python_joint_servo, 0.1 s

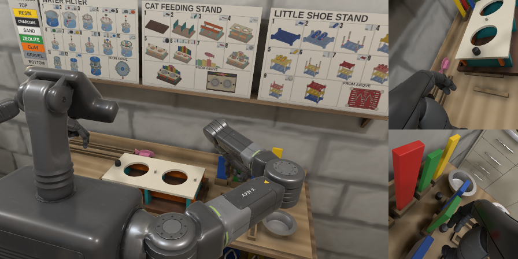R joints 97 41 -89 88 63 -105 129, 576 -285 868, 9 14 -99, 12 -98 -13, 31, tips 15 24 124, 23 70 125, 6 70 125, -10 40 66, -22 39 60. L joints 104 78 -84 110 104 -65 -15, 460 313 950, 0 0 -100, -69 72 0, 70, tips 15 -4 125, 23 -89 126, 6 -90 126, -10 -40 66, -22 -39 60. Torso joints 202. Base. Camera -284 -342 1510, 86 22 -47, 26 -96 3
right.servo_j([1.696, 0.710, -1.560, 1.542, 1.098, -1.835, 2.259])
right.gripper.move(0.031)
right.move_thumb(0.015, 0.024, 0.124)
right.move_index(0.023, 0.070, 0.125)
right.move_middle(0.006, 0.070, 0.125)
right.move_ring(-0.010, 0.040, 0.066)
right.move_little(-0.022, 0.039, 0.060)
left.servo_j([1.814, 1.364, -1.462, 1.917, 1.823, -1.135, -0.259])
left.gripper.move(0.070)
left.move_thumb(0.015, -0.004, 0.125)
left.move_index(0.023, -0.089, 0.126)
left.move_middle(0.006, -0.090, 0.126)
left.move_ring(-0.010, -0.040, 0.066)
left.move_little(-0.022, -0.039, 0.060)
torso.move(0.202)
base.move(0.000, 0.000, 0.000)

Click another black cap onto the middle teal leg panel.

right.servo_j([1.652, 0.721, -1.548, 1.460, 1.100, -1.821, 2.308])
right.gripper.move(0.030)
right.move_middle(0.006, 0.069, 0.125)
left.move_little(-0.021, -0.039, 0.060)
